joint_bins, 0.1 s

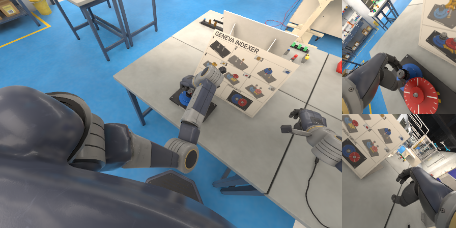R joints 71 85 -118 103 9 -35 82, 550 -328 136, 34 -9 -94, 94 2 34, 43, tips 15 18 124, 24 76 125, 6 76 125, -10 40 66, -22 39 60. L joints -49 45 50 71 -65 -82 59, 568 140 82, 0 -1 -100, -52 -85 0, 33, tips 15 -23 125, 24 -71 125, 6 -71 125, -10 -41 66, -21 -39 59. Torso joints 597. Camera 94 27 661, 45 22 -87, 43 -90 0

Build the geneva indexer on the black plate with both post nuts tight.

128 128 128 128 128 128 128 115 128 128 128 128 128 128 128 128 128 128 128 128 128 128 128 140 144 129 100 116 109 170 88 128 128 128 128 128 128 128 128 128 128 128 128 128 128 128 128
